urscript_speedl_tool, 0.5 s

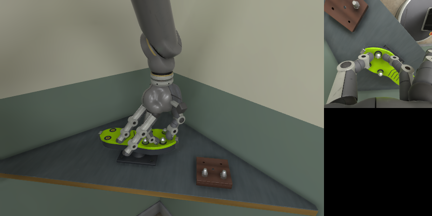R -2 357 492, 0 100 0, -88 0 -48, 23, tips 0 -24 176, 30 125 157, 0 22 178, -30 125 157. Base. Camera 461, -1 47 88, 100 1 0

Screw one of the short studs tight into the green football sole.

speedl(in_tool([0.001, 0.002, 0.002, 0.00, 0.00, 0.04]), a=5)
rq_move(232)
set_thumb([0.000, 0.010, 0.000])
set_index([0.000, 0.000, 0.000])
set_middle([0.000, -0.011, 0.000])
set_ring([0.000, 0.000, 0.000])
set_base([0.000, 0.000, 0.000])
